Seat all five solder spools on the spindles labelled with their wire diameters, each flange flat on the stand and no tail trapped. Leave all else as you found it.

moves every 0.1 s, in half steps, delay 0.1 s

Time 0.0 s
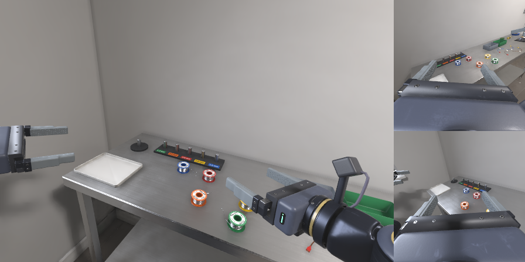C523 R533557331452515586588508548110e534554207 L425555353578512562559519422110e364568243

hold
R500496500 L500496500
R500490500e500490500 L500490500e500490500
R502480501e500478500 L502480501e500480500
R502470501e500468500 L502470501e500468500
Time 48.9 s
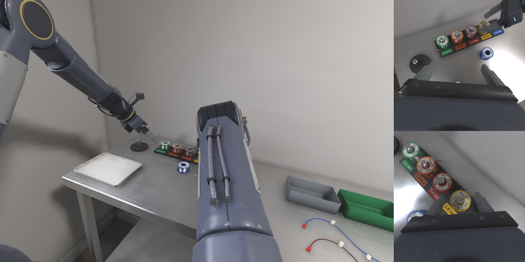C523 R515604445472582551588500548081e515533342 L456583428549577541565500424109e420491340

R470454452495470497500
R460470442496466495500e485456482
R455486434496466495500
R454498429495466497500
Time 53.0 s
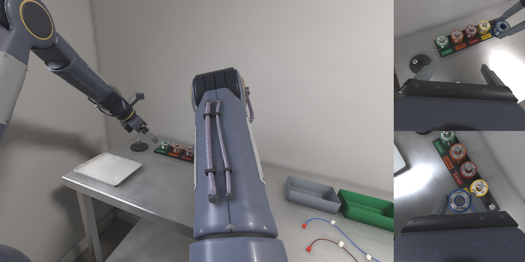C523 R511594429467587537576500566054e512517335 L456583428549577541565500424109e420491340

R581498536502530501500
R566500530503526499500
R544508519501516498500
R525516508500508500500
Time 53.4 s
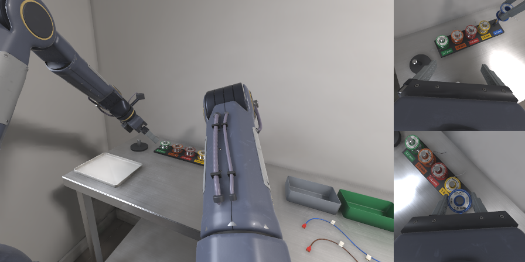C523 R528593437477587544588500547054e518524338 L456583428549577541565500424109e420491340

R511516502
R503510499
hold
R499500497
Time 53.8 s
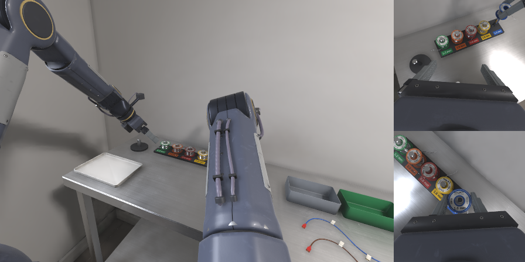C523 R532596439478587545590500544054e520528340 L456583428549577541565500424109e420491340

hold
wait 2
R499506497
R499514497
R499520497
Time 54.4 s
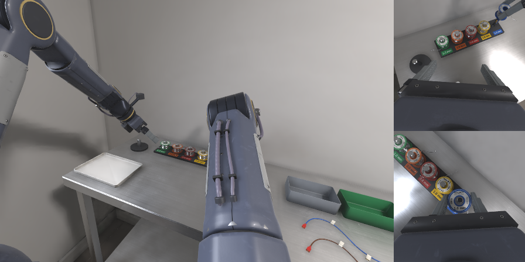C523 R532597439478587545590500544054e520528340 L456583428549577541565500424109e420491340

R501520498503500499500
R502522497
R500526496
R499532497
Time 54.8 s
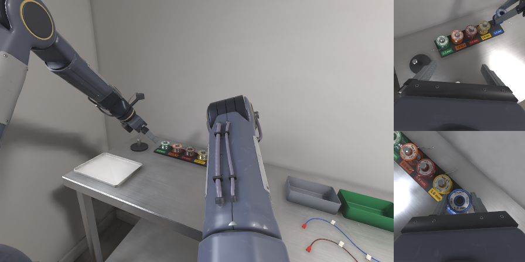C523 R531602439478587545590499544054e520530341 L456583428549577541565500424109e420491340

R499538497
R501528498
R499518497500500500511
R499508497
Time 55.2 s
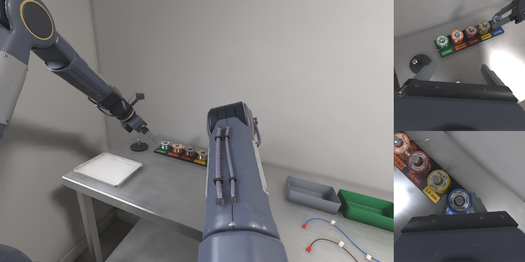C523 R532609439478587545590499544054e521533342 L456583428549577541565500424109e420491340

R499504497
hold
hold
R501498498
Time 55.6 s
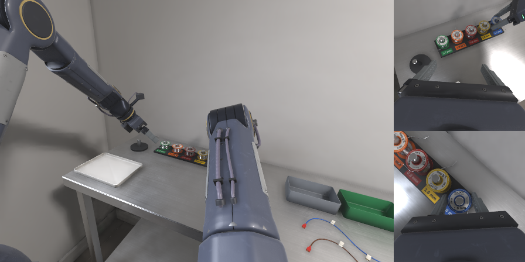C523 R531611439478587545590500544065e521534342 L456583428549577541565500424109e420491340

hold
hold
hold
R501484498
R500470496500500500540
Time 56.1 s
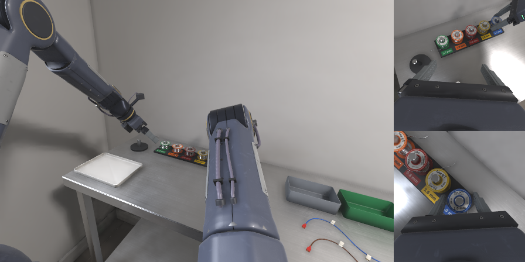C523 R531611439479587545590499544065e521534342 L456583428549577541565500424109e420491340

R499454495502498501540
R497444489503498502540
R492432474507496504536e490438478
R487430455509496505500
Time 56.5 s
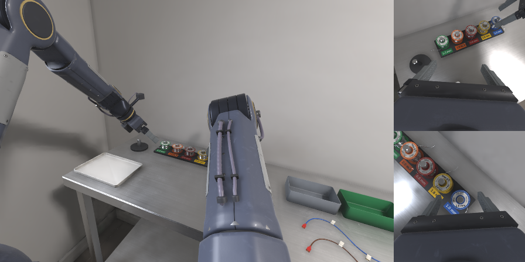C523 R531603438478586546589499545088e521528340 L456583428549577541565500424109e420491340

R481432438510494506500
R477442428512494507500
R477450426512494507500
R480460432510494506500
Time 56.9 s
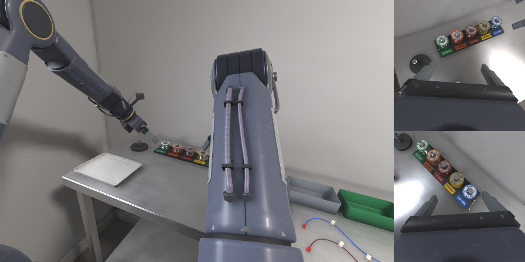C523 R527588425471580553588500548110e519508329 L456583428549577541565500424109e420491340

R486470450506496506500
R489480468502496504500
R495490485
hold
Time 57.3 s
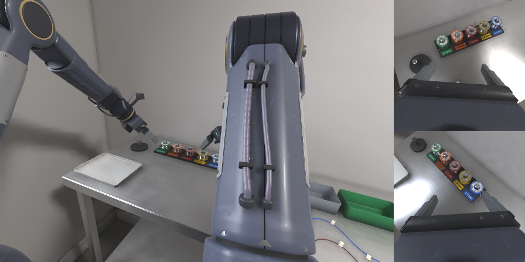C523 R524582416467577555586500551110e522497320 L456583428549577541565500424109e420491341

hold
hold
hold
hold
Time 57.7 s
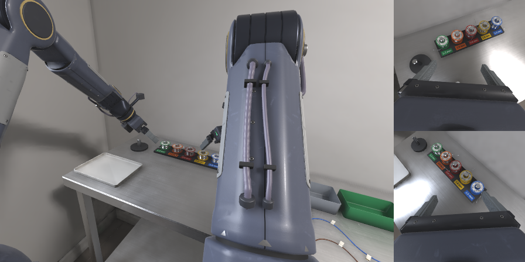C523 R524582416467577555586500551110e522496319 L456583428549577541565500424109e420491341

hold
hold
hold
hold
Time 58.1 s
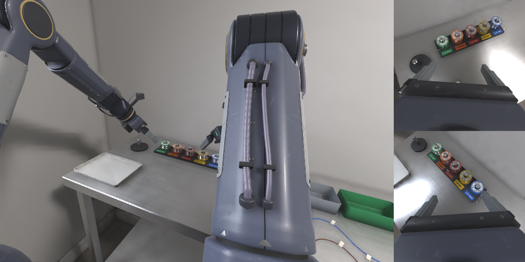C523 R524582416467577555586500551110e522496319 L456583428549577541565500424109e420491340

done
